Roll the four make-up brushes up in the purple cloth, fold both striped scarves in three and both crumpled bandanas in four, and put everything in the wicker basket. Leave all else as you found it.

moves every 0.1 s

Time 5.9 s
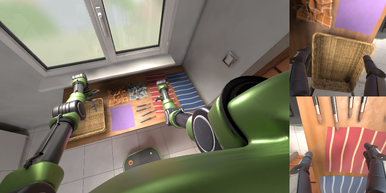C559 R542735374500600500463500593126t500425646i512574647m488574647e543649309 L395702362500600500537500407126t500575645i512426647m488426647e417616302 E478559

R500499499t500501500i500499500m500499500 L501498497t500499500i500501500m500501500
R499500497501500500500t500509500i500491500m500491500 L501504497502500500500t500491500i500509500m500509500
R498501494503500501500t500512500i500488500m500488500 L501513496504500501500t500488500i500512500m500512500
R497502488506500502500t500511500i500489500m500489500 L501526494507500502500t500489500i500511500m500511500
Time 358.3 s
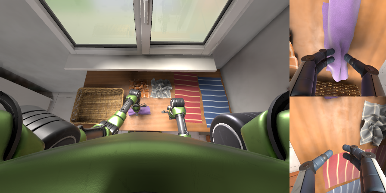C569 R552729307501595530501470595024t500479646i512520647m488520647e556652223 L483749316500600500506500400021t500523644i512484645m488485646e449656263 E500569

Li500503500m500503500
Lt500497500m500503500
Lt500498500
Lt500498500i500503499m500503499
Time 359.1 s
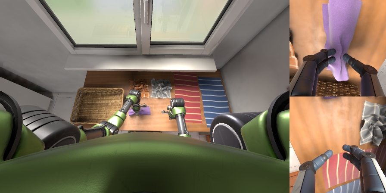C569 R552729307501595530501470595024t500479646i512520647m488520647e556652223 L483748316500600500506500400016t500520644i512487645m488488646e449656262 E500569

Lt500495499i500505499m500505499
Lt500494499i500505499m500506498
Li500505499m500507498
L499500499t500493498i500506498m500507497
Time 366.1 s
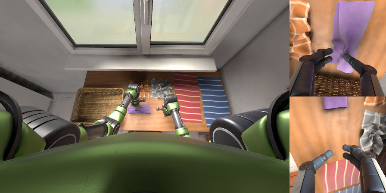C569 R543732312501597526499474597024t500479646i512520647m488520647e559654233 L481744327500600504505504400026t500522646i512479647m488479646e451655268 E500569

R457510521493498500500 L489491502504501500500
R457510521493498500500 L487493500
R457510520494498500500 L483494499503500500500
R458511520494499500500 L479495498
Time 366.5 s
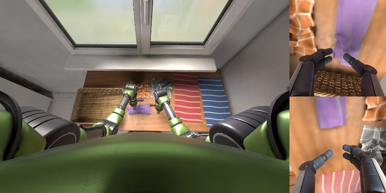C569 R527736320501598517497483598024t500479646i512520647m488520647e557656248 L476741328500600508505508400026t500522646i512479647m488479646e449656264 E500569

R459511520494499500500 L475495498502500500500
R462510519494499501500 L475496498502500500500
R469508515495499501500 L477497497
R477506511 L482498498502500501500
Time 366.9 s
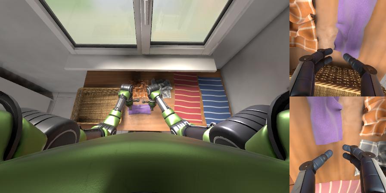C569 R515740326501599511496489599024t500479646i512520647m488520647e550656263 L468740327501600510505510401026t500522646i512479647m488479646e447656260 E500569

R487503505 L489499498
hold
hold
hold
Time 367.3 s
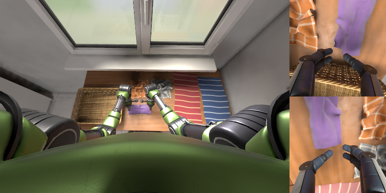C569 R512740327500599510496490599024t500479646i512520647m488520647e548655266 L466740327500599511504511401026t500522646i512479647m488479646e446656258 E500569

hold
R499502503499500501500 L502502503500500498500
R498505507499501503500 L503504507499501497500
R497510512499502506500 L504509512499502494500
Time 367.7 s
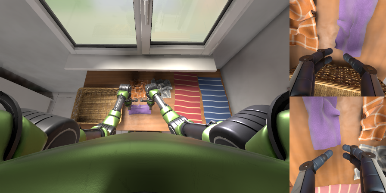C569 R512741329499600509496491599024t500479646i512520647m488520647e548655268 L466741328502599510504510401026t500522646i512479647m488479646e446656260 E500569

R496514515499503508500 L505513516499503493500
R496518515499503510500 L506518516500503491500
R497520513499503510500 L506520513500503490500
R498522508500503509500 L504522509500502492500
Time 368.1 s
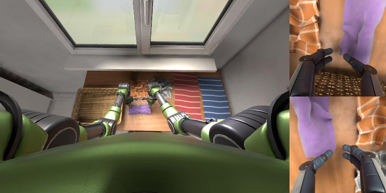C569 R510748334488599508501492600024t500479646i512520647m488520647e546653274 L469748334513599509502509400026t500522646i512479647m488479646e447655267 E500569

R498521504500502506500 L503521505500502494500
R499519500500501504500 L502519502
R499514499 L501514500500500498500
L501508500
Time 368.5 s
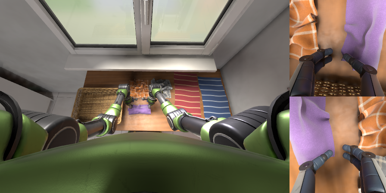C569 R510754334483598508503492600024t500479646i512520647m488520647e545652279 L469754335517598509501509400026t500522646i512479647m488479646e448654273 E500569

R500503499
L500501499
R500500499
hold
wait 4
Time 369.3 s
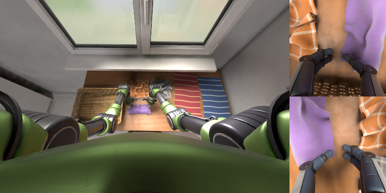C569 R510755334483598508503492600024t500479646i512520647m488520647e545652279 L469755335517598509501509400026t500522646i512479647m488479646e448654274 E500569

R500500500 L501500499
hold
L500501499
R501500499 L499501499
L497501499
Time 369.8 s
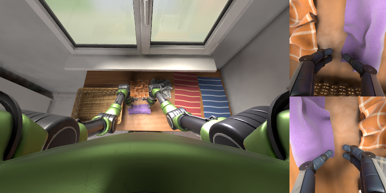C569 R510755335483598508503492600024t500479646i512520647m488520647e545652280 L469755335517598509501508400026t500522646i512479647m488479646e448654274 E500569

R502500499 L496501500
R503501499 L495501500
R503501499 L494501500
R504501499t500499500 L493501500
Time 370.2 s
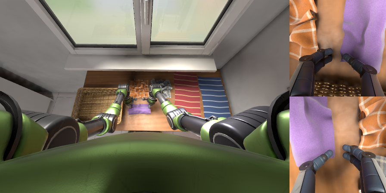C569 R510755335483598508503492600024t500479645i512520647m488520647e545652280 L468755335518598508501508400026t500522645i512479647m488479646e448654275 E500569

R504500500 L493501500
R504500500 L494501500
R503501500 L494501499
R503501499 L495502499
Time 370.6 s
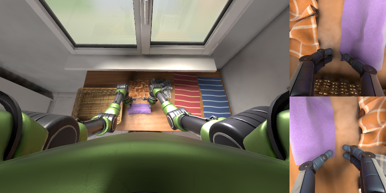C569 R511755335483598508503492600024t500479645i512520647m488520647e545652280 L466755335518598508501508400026t500522645i512479647m488479646e447654275 E500569

L496501499
L497501499
hold
hold
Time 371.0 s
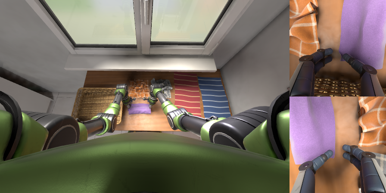C569 R512755335483598508503492600024t500479645i512520647m488520647e546652280 L465755336518598508501508400025t500521645i512479647m488479646e447654275 E500569

Rt500498501
Lt500502501
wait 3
R501495499t500498501 L499496499t500506500i500496500m500496500
R502489498501499499500 L500490498500500502500t500517500i500487500m500487500
R505481497502499497500 L504481496500500504500t500525499i500480500m500480500
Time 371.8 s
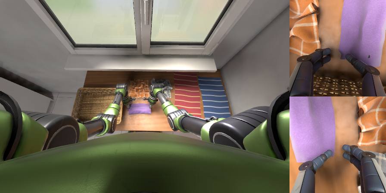C569 R512753334484598508502492600025t500478646i512520647m488520647e546652278 L465753335516598508501508400043t500532646i512472647m488472647e447654273 E500569

R509475495502499496500t500501500 L509476492499500505500t500521500i500478500m500478500
R519474492502500495500 L516475487498500506500t500512500
R527475489502500494500 L523478481497499507500
R532480486502500494500 L526485479497499507500
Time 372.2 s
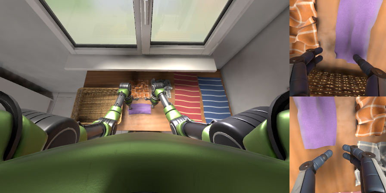C569 R519745332490599510501490599025t500478646i512520647m488520647e550655269 L470745331509599506501506400077t500548646i512454647m488454647e448655268 E500569

R533484484502500494500 L526492477497499506500
R533487481502501494500 L525497477497498505500
R533489479502501494500 L525499476496498504500
R533490477502500494500 L522500478497498503500
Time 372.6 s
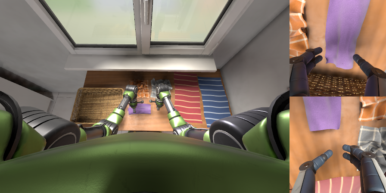C569 R530740326496599513501487599025t500478646i512520647m488520647e553656258 L479744323502600503503502400078t500548646i512453647m488453647e449656264 E500569

R533491477502500495500 L519500481497498503500
R533491477503500496500 L514501485
R532490477504500498500 L510503489
R531490477505500499500 L507506492
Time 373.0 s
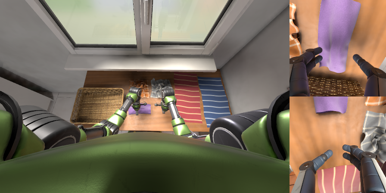C569 R542737319500599517500483599025t500479646i512520647m488520647e556656246 L483745318500600501504501400078t500548646i512453647m488453647e449656263 E500569

R529491478505500499500 L505508494
R523493481 L503508496
R517495486503500499500 L501507497
R509497492
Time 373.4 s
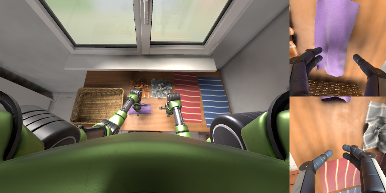C569 R549735313500598521500479598025t500479646i512520647m488520647e556655236 L485748317500600501504501400078t500548646i512453647m488453647e450656264 E500569

L500502499
hold
hold
hold
L500502499t500495500i500505500m500505500
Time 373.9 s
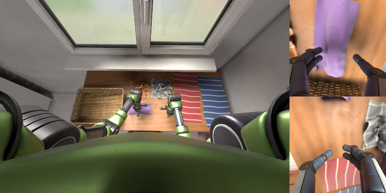C569 R550734313500598521500479598025t500479646i512520647m488520647e556655235 L485748317500600500504500400078t500548646i512453647m488453647e450656264 E500569

L500504500
L500508501i500505500m500505500
L499511501t500500499i500501500m500501500
L499514500t500494500i500505500m500505500
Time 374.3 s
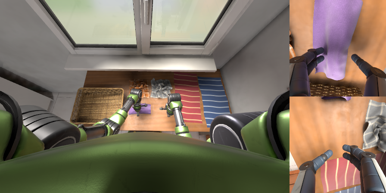C569 R550734313500598521500479598025t500479646i512520647m488520647e556655235 L485751318500600500504500400069t500544645i512458647m488458647e451655266 E500569

L500514500500500500500t500497500i500503500m500503500
L500512500t500492500i500506500m500506500
L500509499t500499500i500501500m500501500
Lt500501500i500499500m500499500
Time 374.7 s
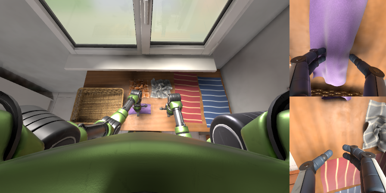C569 R550734313500598521500479598025t500479646i512520647m488520647e556655235 L485755318500600500504500400059t500538645i512462647m488462647e452655268 E500569

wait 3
Li500499500
hold
Lt500495500i500505500m500505500
hold
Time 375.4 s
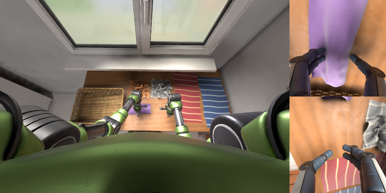C569 R550734313500598521500479598025t500479646i512520647m488520647e556655235 L485755318500600500504500400061t500539645i512461647m488461647e452655269 E500569

Lt500495500i500505500m500505500
Lt500495500i500505500m500505500
Lt500495500i500505500m500505500
L500501499t500495500i500505500m500505500
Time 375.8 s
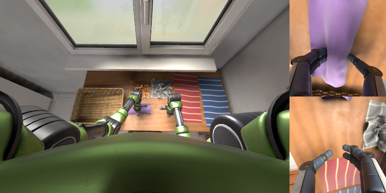C569 R550734313500598521500479598025t500479646i512520647m488520647e556655235 L485755318500600500504500400049t500533646i512466647m488467647e452655269 E500569

Lt500495500i500505500m500505500
L499502499t500495500i500505500m500505500
Lt500495500i500505500m500505500
L499501499t500494500i500505500m500501500
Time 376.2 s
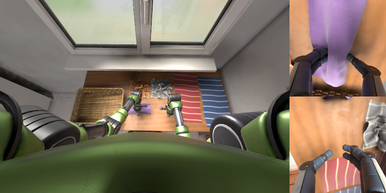C569 R550734313500598521500479598025t500479646i512520647m488520647e556655235 L485755318500600501504501400044t500531646i512469647m488470647e452655269 E500569

Lt500499500i500505500
Li500506500
hold
L499501498t500498499i500501499
Lt500488497i500508498m500508498
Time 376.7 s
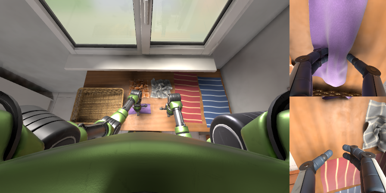C569 R550734313500598521500479598025t500479646i512520647m488520647e556655235 L485755318500600501504501400044t500531646i512470647m488470647e452655269 E500569

Lt500478493i500516496m500516496
Lt500471489i500523494m500522494
hold
hold
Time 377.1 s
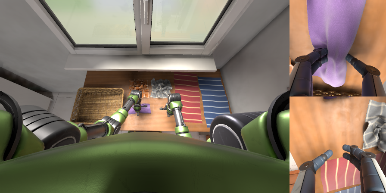C569 R550734313500598521500479598025t500479646i512520647m488520647e556655235 L485755318500600501504501400039t500527645i512471647m488471646e452655269 E500569

Li500522493
hold
hold
L500501499
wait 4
L500500499
hold
hold
L500501499
hold
hold
hold
L500500499
hold
hold
hold
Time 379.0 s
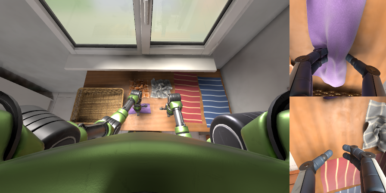C569 R550734313500598521500479598025t500479646i512520647m488520647e556655235 L485755318500600501504501400039t500527645i512471646m488471646e452655269 E500569

L500499499
L500497499
L500494499
L500491499499500500500
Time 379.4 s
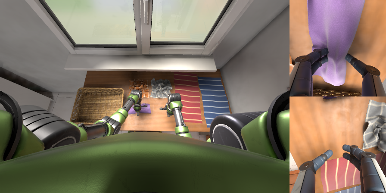C569 R550734313500598521500479598025t500479646i512520647m488520647e556655235 L485754318500600500504500400038t500526644i512471646m488471646e452655268 E500569

L499491499
L499492499
hold
L500497499
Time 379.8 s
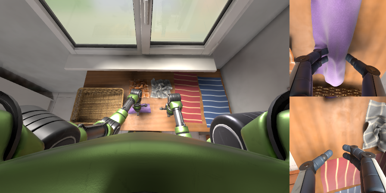C569 R550734313500598521500479598025t500479646i512520647m488520647e556655235 L485752318500600500504500400038t500526644i512471646m488471646e451655267 E500569

hold
hold
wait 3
L500494498500497500500
L500489497500494500500
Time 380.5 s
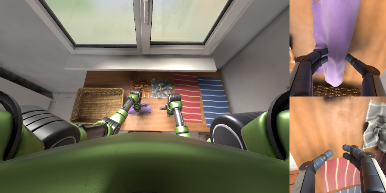C569 R550734313500598521500479598025t500479646i512520647m488520647e556655235 L485751317500600499506499400038t500526644i512471646m488471646e451655267 E500569

L501484495500489500500
L501482494500486500500
L502483492500483500500
L502487492500481500500
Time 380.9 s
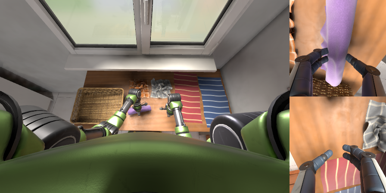C569 R550734313500598521500479598025t500479646i512520647m488520647e556655235 L485746316500600499523499403038t500526644i512471646m488471646e449656262 E500569

L502491492500480500500
L502493493500480500500
L502494493500480500500
L502495493500480500500
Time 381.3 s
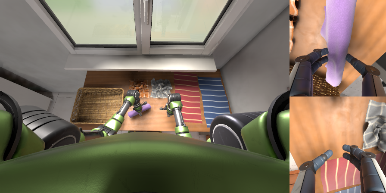C569 R550734313500598521500479598025t500479646i512520647m488520647e556655235 L486743314500600499545499411038t500526644i512471646m488471646e446656257 E500569

L502496492500479500500
L502496492500479500500
L502497492501480500500
L502497492501480500500
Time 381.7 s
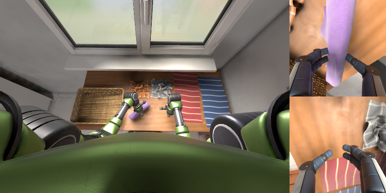C569 R550734313500598521500479598025t500479646i512520647m488520647e556655235 L487742312500600499563500423038t500526644i512471646m488471646e444656251 E500569

L502498492500480500500
L502498492500480500500
L502498492500480500500
L503498491501480500500
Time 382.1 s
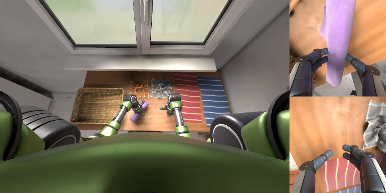C569 R550734313500598521500479598025t500479646i512520647m488520647e556655235 L487742309499600499580500440038t500526644i512471646m488471646e441656246 E500569

L503498491501480500500
L503499492501480499500
L503499492500480499500
L503499492500479500500
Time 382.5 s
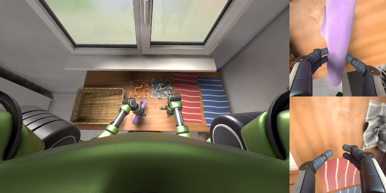C569 R550734313500598521500479598025t500479646i512520647m488520647e556655235 L489742306500600499593500463038t500526644i512471646m488471646e439655241 E500569

L503499492500480500500
L504499492500480500500
L504500492500481500500
L504500493501482500500
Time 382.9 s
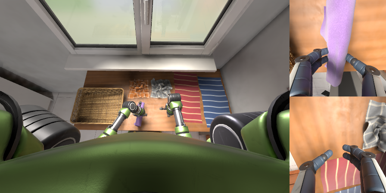C569 R550734313500598521500479598025t500479646i512520647m488520647e556655235 L490742304500600499599500486038t500526644i512471646m488471646e436654236 E500569

L503500495501485500500
L502500496500489500500
L501500497500493499500
hold
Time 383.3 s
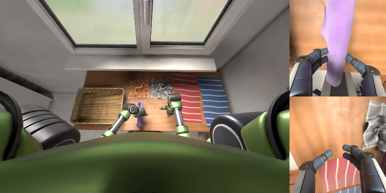C568 R550734313500598521500479598025t500479646i512520647m488520647e556655235 L491742303500600499600500499038t500526644i512471646m488471646e434654234 E500569

L500499499
L500499500501500500500
hold
hold
hold
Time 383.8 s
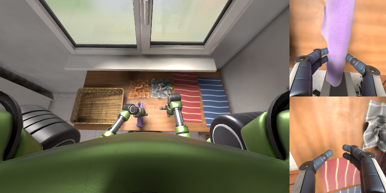C569 R550734313500598521500479598025t500479646i512520647m488520647e556655235 L491742303500600500600500499038t500526644i512471646m488471646e433654233 E500569

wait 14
L500499499499500500500
L499500499497500500500
L498501500495500500500
L497501500494500500500
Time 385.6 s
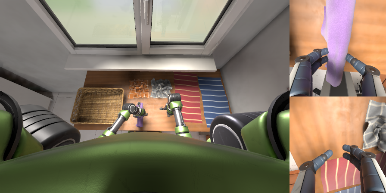C568 R550734313500598521500479598025t500479646i512520647m488520647e557655235 L490742303500600497600500499038t500526644i512471646m488471646e434654234 E500569

L495502500493500500500
L493504500493500501500
L491505501492500501500
L490506500492500500500
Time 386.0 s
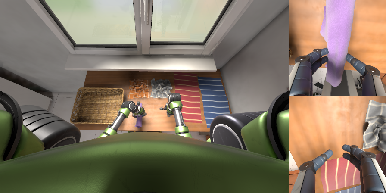C569 R550734313500598521500479598025t500479646i512520647m488520647e556655235 L489743303500599490600500499038t500526644i512471646m488471646e437655237 E500569

L488507501493500500500
L484509500494500500500
L482510500496500500500
L480510499497500500500
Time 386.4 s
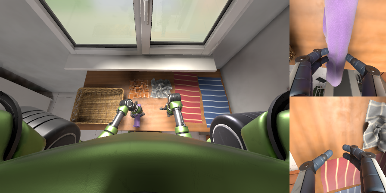C569 R550734313500598521500479598025t500479646i512520647m488520647e556655235 L484746303500598482600500499038t500526644i512471646m488471646e440655239 E500569

L480511499501500501500
L480511499504500501500
L480511498507500501500
L481509498508500500500
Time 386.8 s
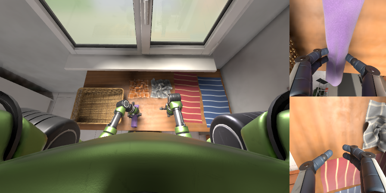C569 R550734313500598521500479598025t500479646i512520647m488520647e556655235 L477750303500599483600500499038t500526644i512471646m488471646e441655238 E500569

L483508498508500500500
L484507498508500500500
L485507499508500500500
L487506499507500501500
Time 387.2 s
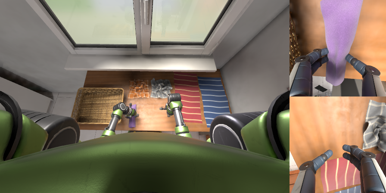C568 R550734313500598521500479598025t500479646i512520647m488520647e557655235 L471753303500600493600500499038t500526644i512471646m488471646e441654233 E500569

L490504499506500501500
L492503499505500500500
L495501499503500500500
hold
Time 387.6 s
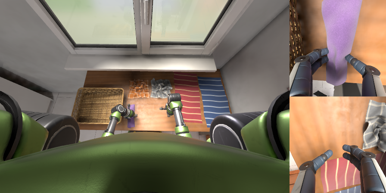C568 R550734313500598521500479598025t500479646i512520647m488520647e556655235 L468754303500600499600500500038t500526644i512471646m488471646e442653230 E500569

hold
hold
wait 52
L500501499
L500502499
